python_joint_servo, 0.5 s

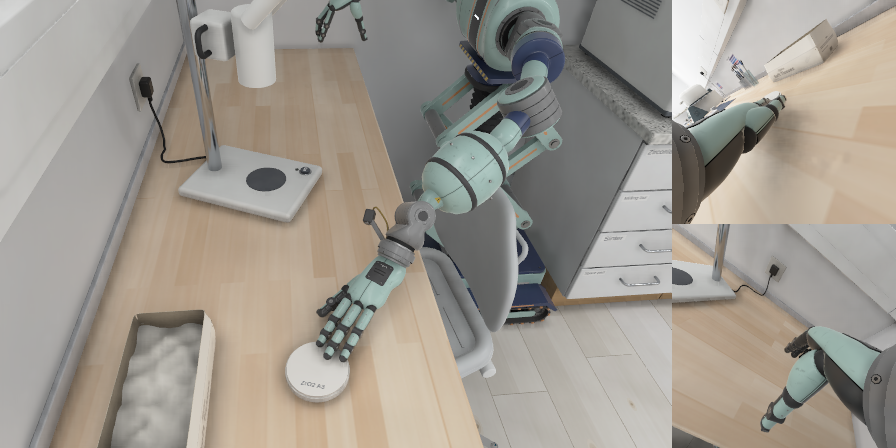R joints 107 16 -82 107 -108 98 -92, 493 27 1042, 0 0 -100, 100 0 0, 96, tips 15 -12 123, 21 106 124, 4 106 125, -13 107 122. L joints 101 69 -137 47 76 -23 55, 550 816 821, 17 19 -97, -61 -75 -25, 34, tips 55 -104 74, 26 -147 92, 4 -159 95, -19 -149 92. Torso joints 298. Camera 648 1326 1511, -9 -75 -66, -100 10 2
right.servo_j([1.868, 0.287, -1.427, 1.872, -1.893, 1.707, -1.603])
right.gripper.move(0.096)
right.move_thumb(0.015, -0.012, 0.123)
right.move_index(0.021, 0.106, 0.124)
right.move_middle(0.004, 0.106, 0.125)
right.move_ring(-0.013, 0.107, 0.122)
left.servo_j([1.762, 1.205, -2.384, 0.818, 1.334, -0.394, 0.959])
left.gripper.move(0.034)
left.move_thumb(0.055, -0.104, 0.074)
left.move_index(0.026, -0.147, 0.092)
left.move_middle(0.004, -0.159, 0.095)
left.move_ring(-0.019, -0.149, 0.092)
torso.move(0.298)

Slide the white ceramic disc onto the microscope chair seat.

right.servo_j([1.868, 0.279, -1.429, 1.860, -1.894, 1.706, -1.608])
left.servo_j([1.953, 1.297, -2.284, 0.971, 1.578, -0.905, 0.614])
left.gripper.move(0.015)
left.move_index(0.027, -0.130, 0.109)
left.move_middle(0.005, -0.137, 0.116)
left.move_ring(-0.016, -0.132, 0.110)
